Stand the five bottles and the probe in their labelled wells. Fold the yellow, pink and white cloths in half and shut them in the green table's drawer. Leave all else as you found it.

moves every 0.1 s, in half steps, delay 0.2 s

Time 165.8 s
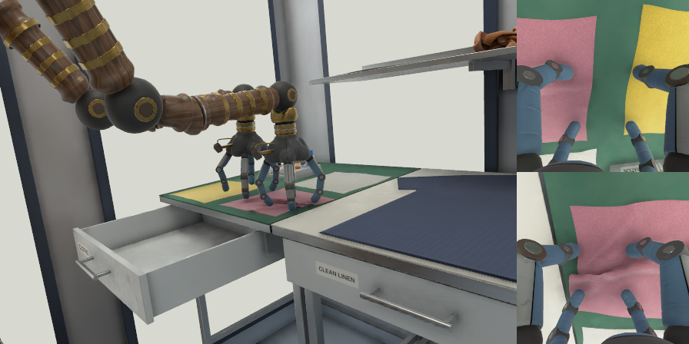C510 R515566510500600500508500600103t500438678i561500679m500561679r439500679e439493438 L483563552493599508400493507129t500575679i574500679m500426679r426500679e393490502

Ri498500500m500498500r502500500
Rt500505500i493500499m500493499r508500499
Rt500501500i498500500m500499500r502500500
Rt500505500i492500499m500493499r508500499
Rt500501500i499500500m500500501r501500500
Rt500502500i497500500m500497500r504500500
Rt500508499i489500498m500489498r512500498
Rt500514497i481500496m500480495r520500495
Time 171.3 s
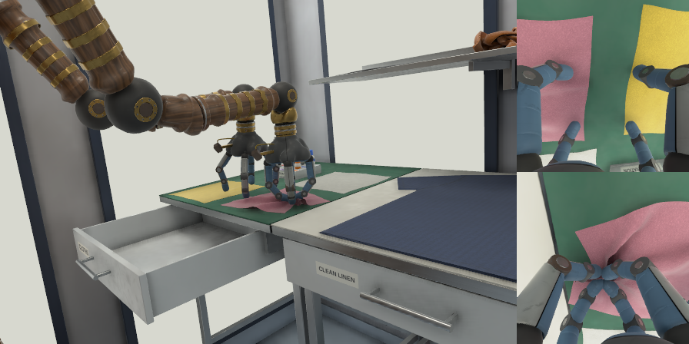C510 R515566510500600500508500600008t500484672i511499670m498512670r489501670e439493438 L483563552493599508400493507129t500575679i574500679m500426679r426500679e393490502

Rt500502500i497501500m502497500r502499500
Rt500500501i500501501m501500501r499500501
Rt500498502i503501502m501503502r496500503
Rt500497502i505501503m501504503r495500504
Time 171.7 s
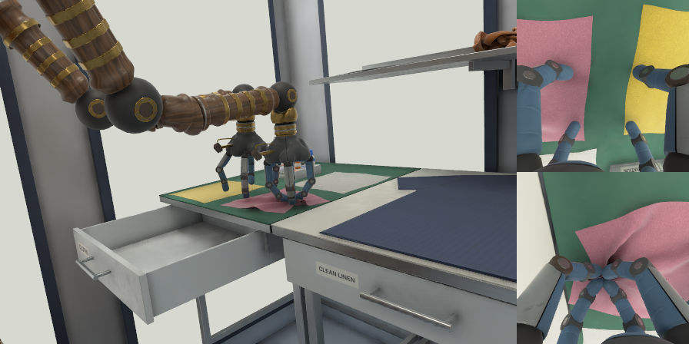C510 R515566510500600500508500600010t500484674i512499672m499513672r488500672e439493438 L483563552493599508400493507129t500575679i574500679m500426679r426500679e393490502

Rt500497502i506501503m501505503r494500504
Rt500497502i505501503m500505503r495500503
Ri504500502r496500502
Rt500498501i503500502m500503502r497500502
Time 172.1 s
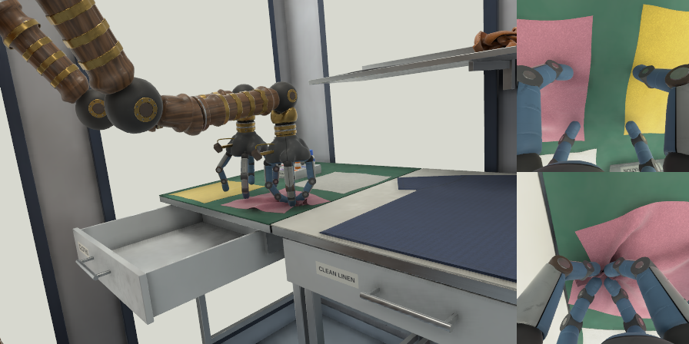C510 R515566510500600500508500600018t500480677i518500676m500518676r482500676e439493438 L483563552493599508400493507129t500575679i574500679m500426679r426500679e393490502

Rr497500501
Rt500498501i502500501m500502501r498500501
Ri502500501m500502501r498500501
hold
Rt500498501
Rm500502501r498500501
Rm500501501r499500501
Rt500502499i495500498m500495498r505500498
Rt500506497i490500495m500490495r510500495
Rt500508496i488500494m500488494r512500494
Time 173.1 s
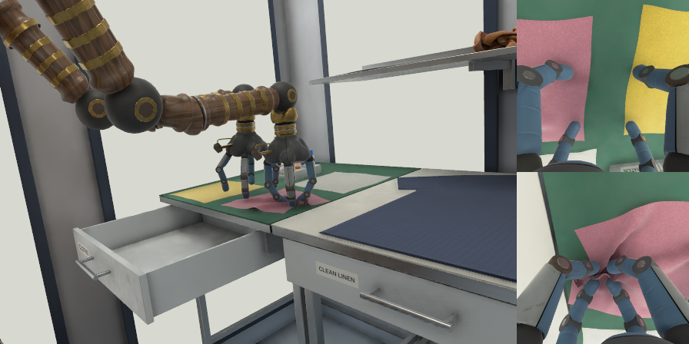C510 R515566510500600500508500600022t500479678i521500678m500521678r479500678e439493438 L483563552493599508400493507129t500575679i574500679m500426679r426500679e393490502

Rt500509495i487500492m500487492r513500492
Rt500510494i486500491m500486491r515500491
Rt500514492i481501488m501481488r519499488
Rt500515491i481501487m501480487r519499487
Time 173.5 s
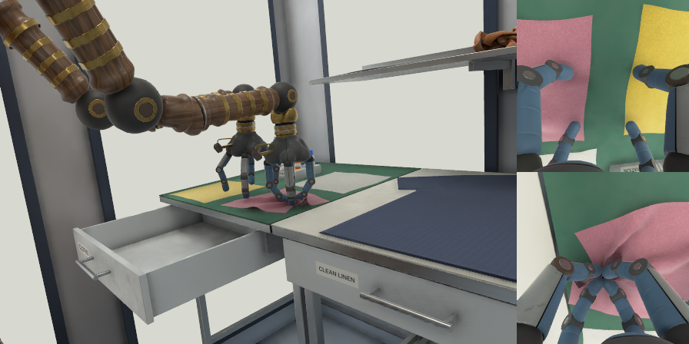C510 R515566510500600500508500600008t500485675i512499673m499512673r489501673e439493438 L483563552493599508400493507129t500575679i574500679m500426679r426500679e393490502

Ri481501487r519499487
Rt500515491i480501487r520499487
hold
hold
Ri480501486m502479486r520499486
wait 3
Rt500516490
hold
hold
R499498499
R499494499
R499490499
R498488496
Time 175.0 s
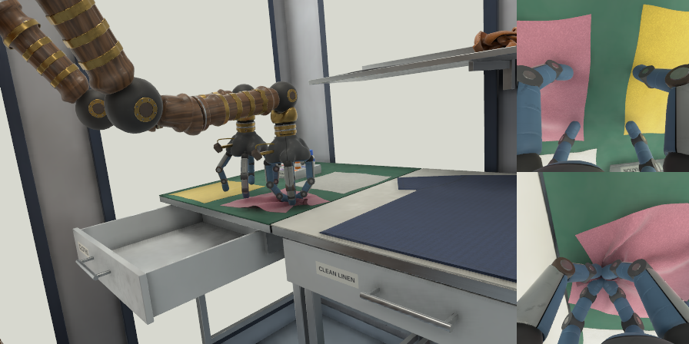C510 R515566510500600500508500600007t500485675i511499673m498511673r489501673e439493438 L483563552493599508400493507129t500575679i574500679m500426679r426500679e393490502

R498486496
R500482497
R501482499
R500482497
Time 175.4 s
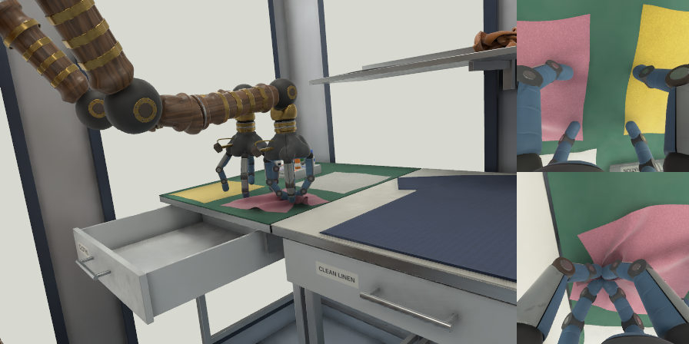C510 R515563510500600500508500600006t500485675i511499673m498511673r489501673e438493438 L483563552493599508400493507129t500575679i574500679m500426679r426500679e393490502

R500482497
R500482497
R500484497
R500488497
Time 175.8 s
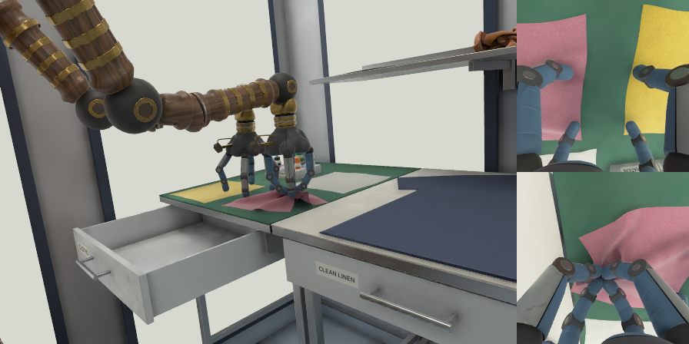C510 R516560509500600500508500600006t500485675i511499673m498511673r489501673e439493438 L483563552493599508400493507129t500575679i574500679m500426679r426500679e393490502

R500490497
R499492499
hold
hold
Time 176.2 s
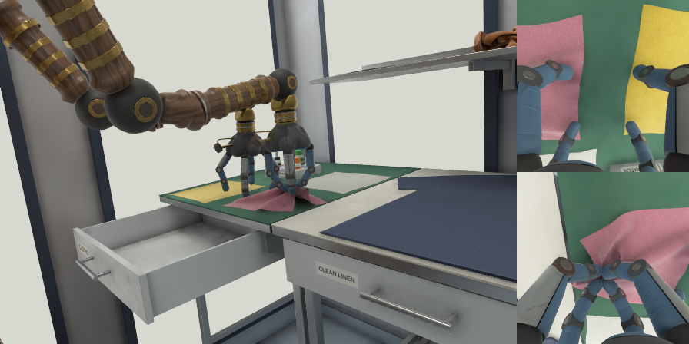C510 R516558509500600500508500600006t500485675i511499673m498511673r489501673e439493438 L483563552493599508400493507129t500575679i574500679m500426679r426500679e393490502

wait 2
R499500499
R499502499
R499506499
R499510499
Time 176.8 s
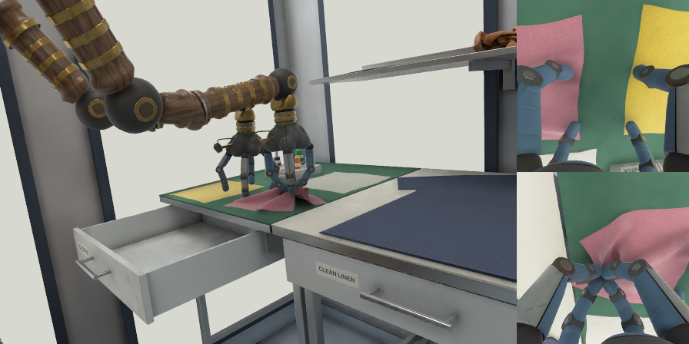C510 R516558509500600500508500600006t500485675i511499673m498511673r489501673e439493438 L483563552493599508400493507129t500575679i574500679m500426679r426500679e393490502

R499514499
R497518500
R497518500
R499516499
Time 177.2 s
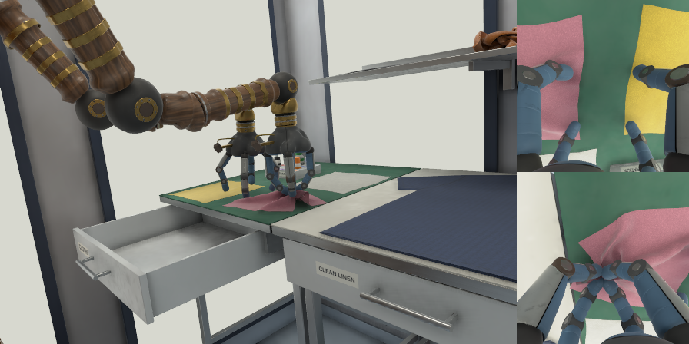C510 R516561509500600500508500600006t500485675i511499673m498511673r489501673e439493438 L483563552493599508400493507129t500575679i574500679m500426679r426500679e393490502

R497514497
R497512500
R497508500
R499504499
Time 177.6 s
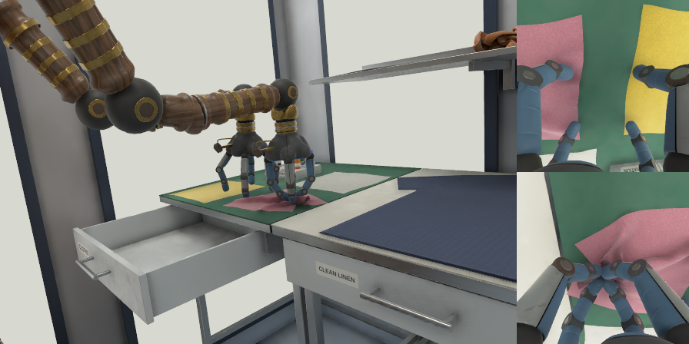C510 R515565509500600500508500600006t500485675i511499673m498511673r489501673e439493438 L483563552493599508400493507129t500575679i574500679m500426679r426500679e393490502

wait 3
Rt500510494i487501492m502487492r513499492
Rt500499500i501501500m502501500r499499500
Rt500492503i511501505m502511505r489499505
Rt500491504i513501506m502512506r487499506
Ri512501505m501511505r488500505
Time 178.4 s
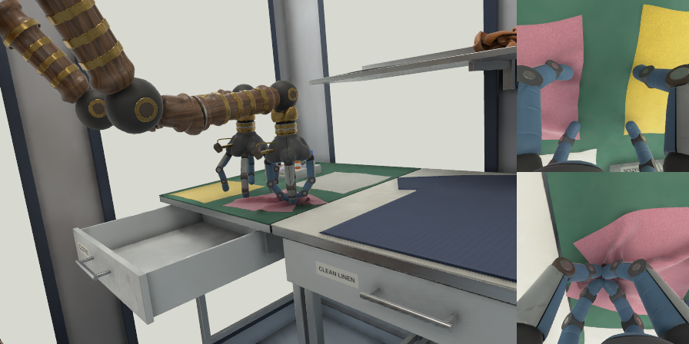C510 R516566509500600500508500600010t500484676i512499674m499513674r488500674e439493438 L483563552493599508400493507129t500575679i574500679m500426679r426500679e393490502

Rt500496501i507500502m500506502r493500502
Rt500496500m500504500
R499500499
Rt500499500i501500500
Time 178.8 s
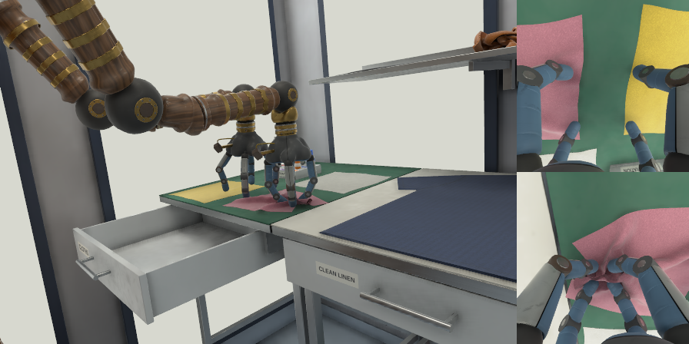C510 R515566509500600500508500600029t500475679i525500679m500525679r475500679e439493438 L483563552493599508400493507129t500575679i574500679m500426679r426500679e393490502

Rt500498500i503500500m500503500r497500500
Rt500498500i504500500r495500500
R499500499t500497500i504500500
Ri504500500r496500500
Rt500495501i506500501m500504501r495500501
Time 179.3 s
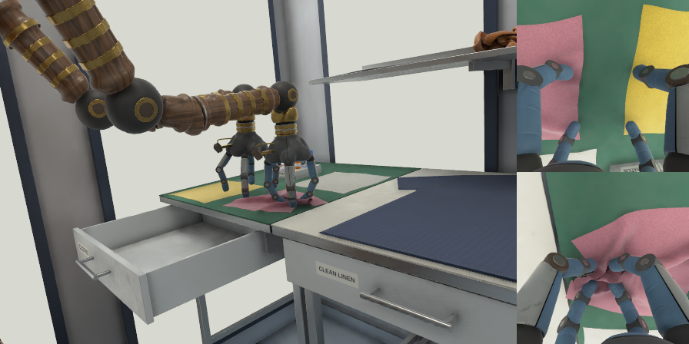C510 R516566509500600500508500600036t500472678i528500678m500528678r472500678e439493438 L483563552493599508400493507129t500575679i574500679m500426679r426500679e393490502

Rm500505501
R499500499t500494501i506500501m500506501r495500501
R499502499t500494500i506500500m500507500r494500500
Rm500506500
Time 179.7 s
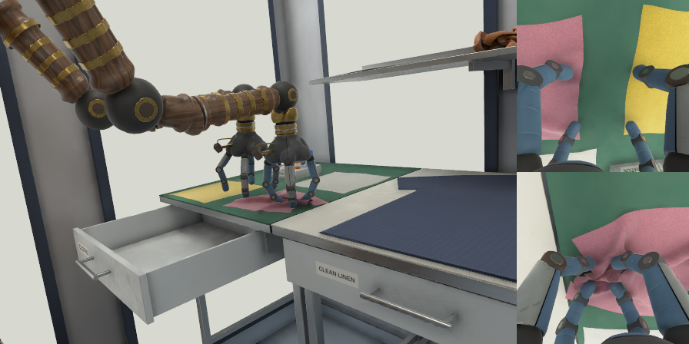C510 R516566509500600500508500600043t500468679i533500679m500531679r468500679e439493438 L483563552493599508400493507129t500575679i574500679m500426679r426500679e393490502

Rt500496501m499506501
Rt500494501i506500501m499507501r494500501
hold
Rt500492501i507500501m500508501r492500501
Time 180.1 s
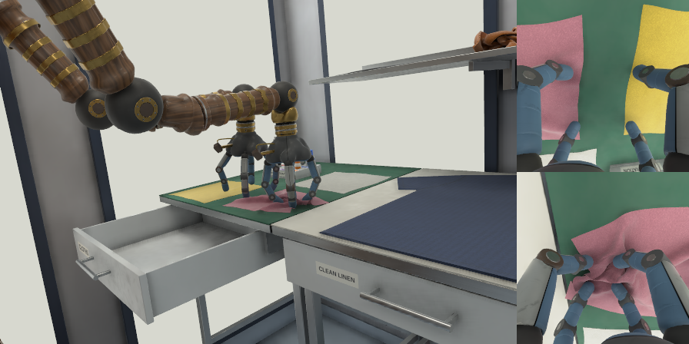C510 R516566510500600500508500600052t500464679i537500678m500536678r464500678e439493438 L483563552493599508400493507129t500575679i574500679m500426679r426500679e393490502

Rm500507501
Rt500493500i507500500m500508500r491500501
Rm501507500
Rt500494500i508500501m501508501r491500501
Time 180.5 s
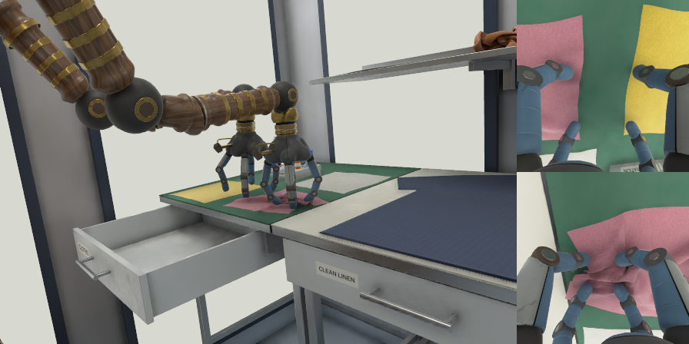C510 R516566510500600500508500600065t500457679i542500679m499542679r459500678e439493438 L483563552493599508400493507129t500575679i574500679m500426679r426500679e393490502

Rm501506501
Rt500501500i498500500m500498500r501500500
Rt500509498i489500497m500488497r512500497
Rt500516495i479500493m500479493r522500493
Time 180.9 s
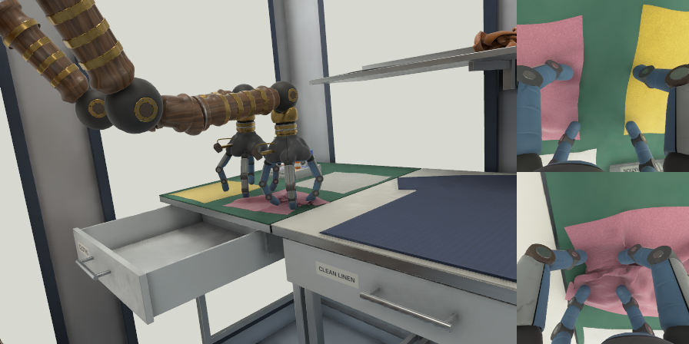C510 R516566510500600500508500600074t500453679i546500678m500547679r454500678e439493438 L483563552493599508400493507129t500575679i574500679m500426679r426500679e393490502

Rt500517493i476500490m500476490r525500490
Rt500510496i486500494m500486494r515500494
Rt500500501i499500500m500499500r500499500
Rt500489505i515500507m500515507r484500507
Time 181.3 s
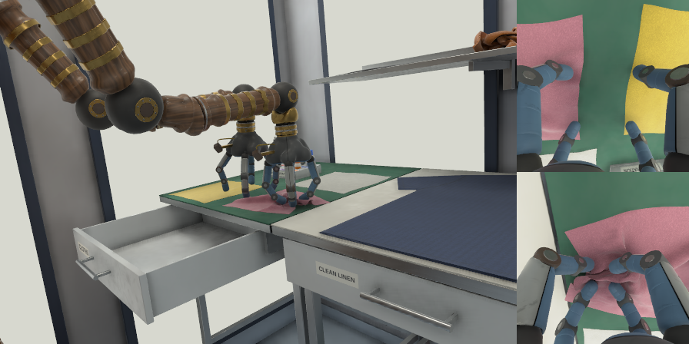C510 R516567509500600500508500600032t500471672i522500670m500523670r479500670e439493438 L483563552493599508400493507129t500575679i574500679m500426679r426500679e393490502

Rt500484506i523500509m500522509r476500509
Rt500487504i519500506m500519506r480500506
Rt500492502
Rt500494501i506500501r492500502
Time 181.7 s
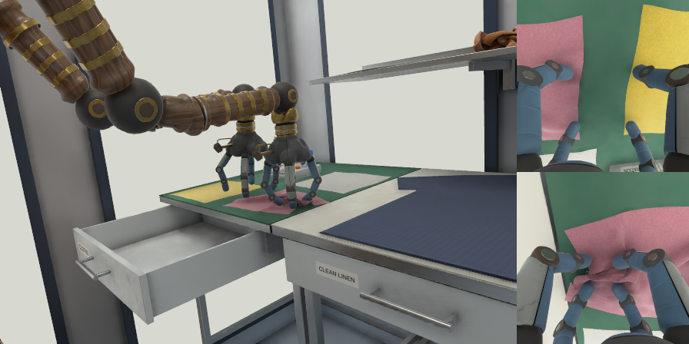C510 R516566510500600500508500600064t500458678i541500678m500542678r460500678e439493438 L483563552493599508400493507129t500575679i574500679m500426679r426500679e393490502

Ri505500501m500503501
Rt500494501i507500501m500505501r492500502
Rt500494501i508500501m500506501r491500501
Rm500507501r490500501
Ri506501501
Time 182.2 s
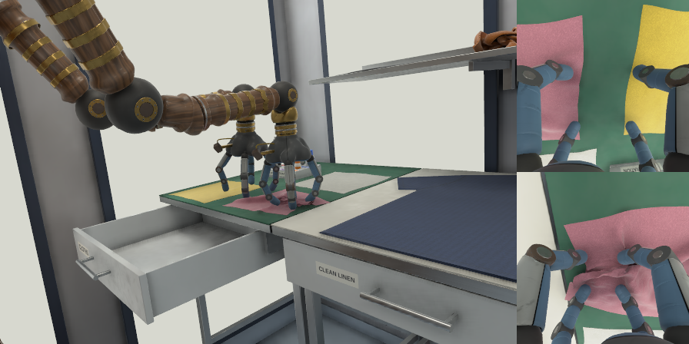C510 R515566510500600500508500600075t500451679i547500679m500546679r455500678e439493438 L483563552493599508400493507129t500575679i574500679m500426679r426500679e393490502

Rt500496500i508501501m500505500r492500501
Rm500505500r499500500
Rt500495500i509501501m500506500r498500500
Rt500495500i510501501m500506500r497500500
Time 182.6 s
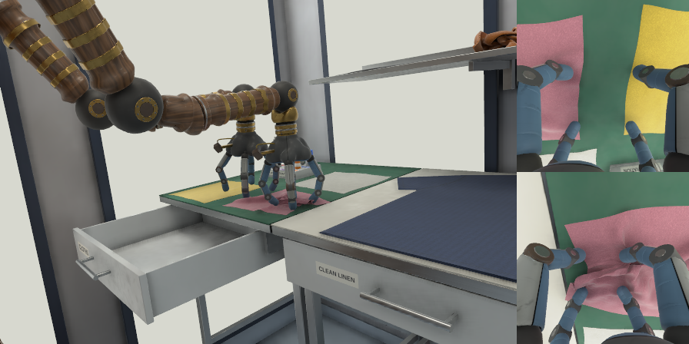C510 R516566510500600500508500600084t500448679i550500679m500551679r447500679e439493438 L483563552493599508400493507129t500575679i574500679m500426679r426500679e393490502

Rt500495500i511501501m500507500r495500500
Rt500495500i511501501m500507500r495500500
Rt500494500i512501501m500507500r493499500
Rt500499500i512501500m501507500r493499500
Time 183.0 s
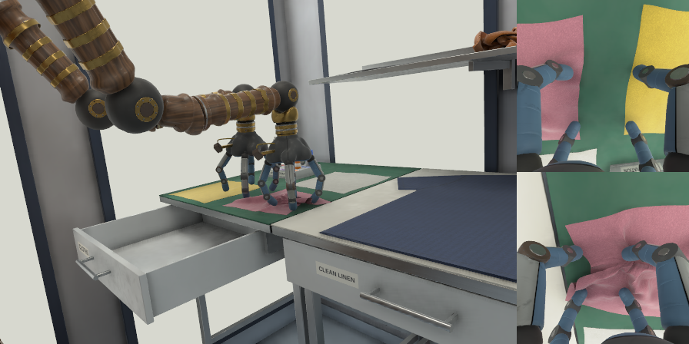C510 R516566509500600500508500600095t500442679i556500679m500557679r445500679e439493438 L483563552493599508400493507129t500575679i574500679m500426679r426500679e393490502

Rt500501500
Rt500502500m500501500r496500500
Ri503500501m500499501
Rt500501500i501499501
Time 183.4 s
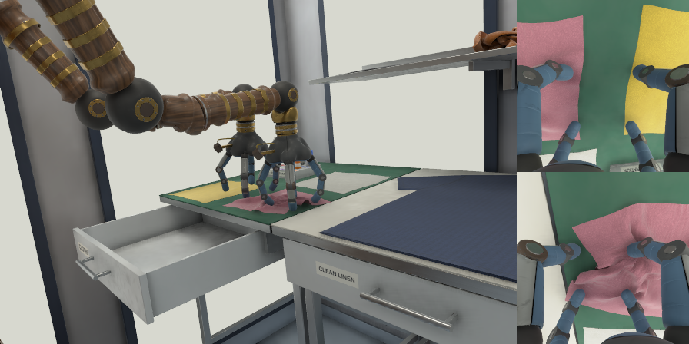C510 R516566509500600500508500600103t500440679i565501678m500562678r440500678e439493438 L483563552493599508400493507129t500575679i574500679m500426679r426500679e393490502

Ri500499501m500498501r499500501
Ri499499501m500498500r502500501
Rt500498500i501499501m500501500r501500500
Ri500500501
Rt500496500i501499500m500503500r499501500
Ri502499500r498501500
Rm500503500r497501500
Rt500499500
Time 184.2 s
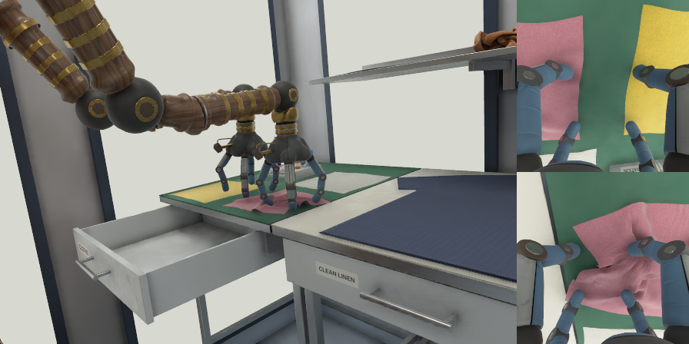C510 R516566510500600500508500600105t500437679i564500679m500562679r438500679e439493438 L483563552493599508400493507129t500575679i574500679m500426679r426500679e393490502

Rt500497500i503499500m500505500r495500500
Rt500497500i505499500m500506500r494500500
Rm500507500
Ri505499500r495500500
Rt500497500i507499500m500506500r494500500
Ri508499500m500506500r493500500
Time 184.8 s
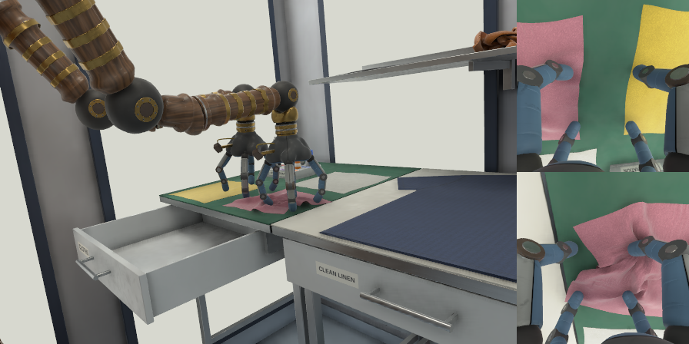C510 R516566510500600500508500600113t500434679i565500679m500567679r434500679e439493438 L483563552493599508400493507129t500575679i574500679m500426679r426500679e393490502

Ri508499500
Rt500499500
Rt500497500i508500501m501506500r494499501
hold
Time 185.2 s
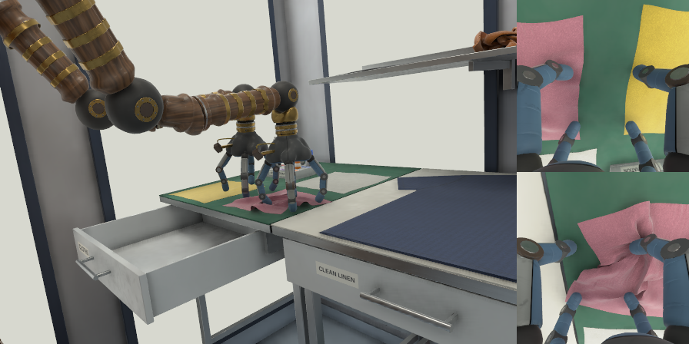C510 R516566509500600500508500600119t500432679i570499678m500570679r429500678e439493438 L483563552493599508400493507129t500575679i574500679m500426679r426500679e393490502

Rt500497500i508500501m501506500r494499501
Rt500496500i509500500m501507500r494500500
Ri509501500r494500500
hold
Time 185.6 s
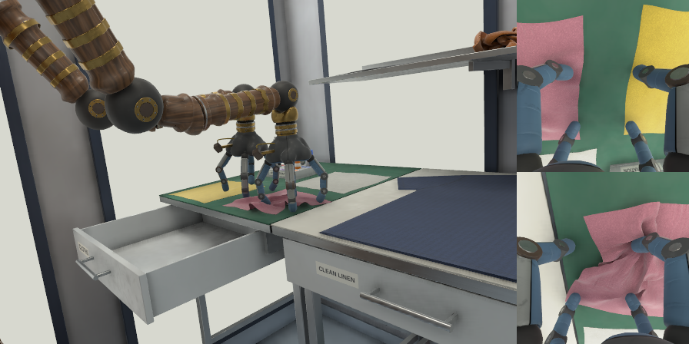C510 R516566509500600500508500600126t500428679i573499679m500574679r426500679e439493438 L483563552493599508400493507129t500575679i574500679m500426679r426500679e393490502

Rt500497500i509501500m500501500r493500500
Rm499499500
Rt500496500i509501499m499500500r492500499
Rt500497500i509501499r492500499
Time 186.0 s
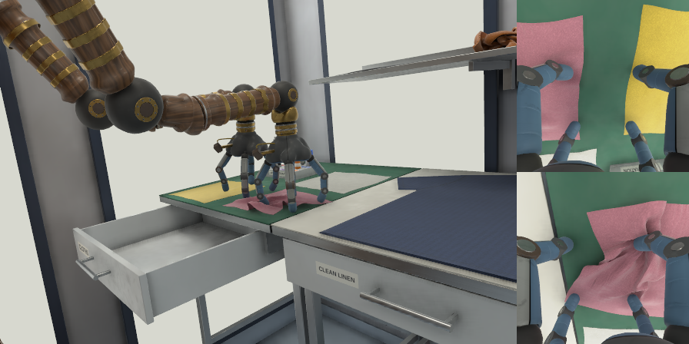C510 R516566510500600500508500600135t500424679i578500679m501579679r423500679e439493438 L483563552493599508400493507129t500575679i574500679m500426679r426500679e393490502

Rt500496500i508500499m500502500r492500499
Rt500496500i507500500m500504501r494500500
Rm500505500r498500500
Ri502500500r503500500
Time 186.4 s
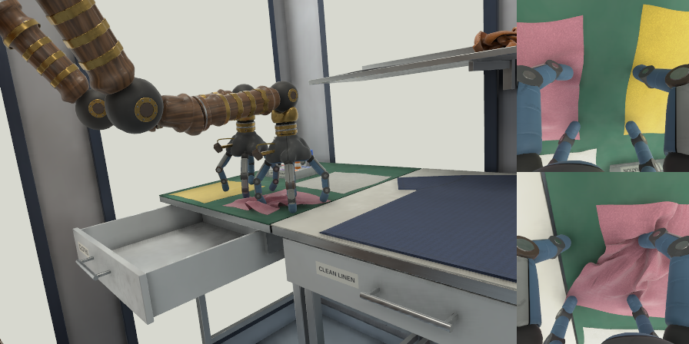C510 R516566510500600500508500600139t500420679i586500678m500579679r414500678e439493437 L483563552493599508400493507129t500575679i574500679m500426679r426500679e393490502

Rt500497500m500508500r502500500
Ri499499500m500508500
Rt500497500m500510500r499500501
Rt500497500m500511500r498500501
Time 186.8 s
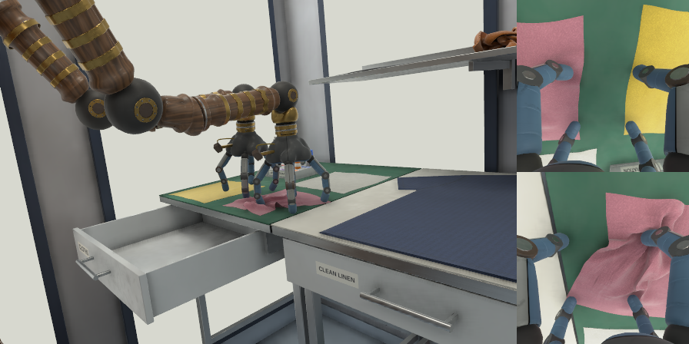C510 R516566509500600500508500600146t500416679i588500678m500582679r415500678e439493437 L483563552493599508400493507129t500575679i574500679m500426679r426500679e393490502

hold
hold
Rt500497500i501500501m499504499r496500500
Ri502500501r495501500
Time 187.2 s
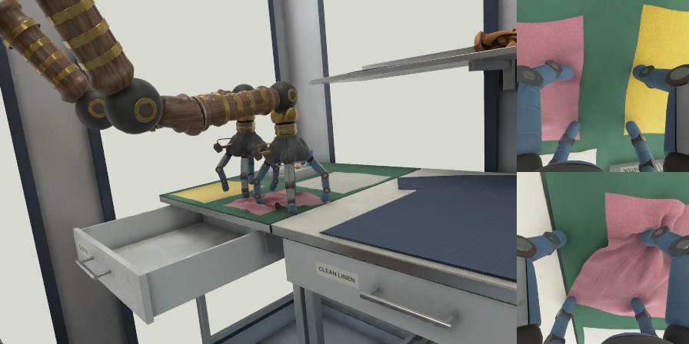C510 R515566509500600500508500600158t500413679i588500678m500591679r414500679e439493437 L483563552493599508400493507129t500575679i574500679m500426679r426500679e393490502

Rm500503499r494501500
Rr494500500
Rt500497500i505501500m501502500r492500499
Ri506501500m501500500r492500499
